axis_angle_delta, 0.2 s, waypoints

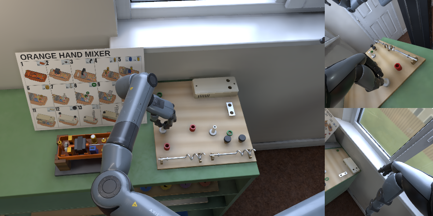R 421 -331 405, 0 0 -100, 100 0 0, 96, tips 17 -13 122, 29 106 123, 6 107 125, -18 107 121. L 571 134 65, -3 -4 -100, 49 87 -5, 3, tips 17 -36 123, 24 -56 124, 6 -56 124, -13 -40 63. Camera 104 381 1011, 48 -24 -84, -41 -91 4

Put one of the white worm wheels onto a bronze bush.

right position: 0.0 0.0 0.0; thumb: 0.0 0.0 0.0; index: 0.0 0.0 0.0
left position: 0.0 0.7 2.2; rotation: 0.00 0.01 1.00 1.5; gripper: 0.0; thumb: 0.1 -1.0 -0.3; index: -0.1 0.6 -0.2; middle: 0.0 0.5 -0.2; ring: 0.0 0.0 -0.3
